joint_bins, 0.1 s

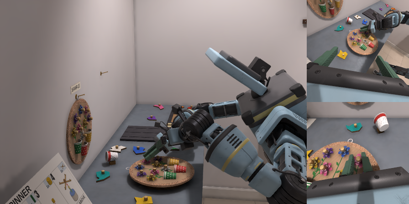R joints 106 22 -81 103 -150 65 61, 623 17 846, 72 35 -60, 44 -90 0, 22. L joints 65 82 -3 113 123 -72 151, 465 341 1049, 40 -71 -58, -86 -50 1, 110. Torso joints 306. Base. Camera 352 1472 1506, 16 -95 -26, -99 -16 -1

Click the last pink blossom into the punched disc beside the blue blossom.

130 128 130 130 131 131 127 50 127 128 129 128 128 128 128 255 128 128 128 128
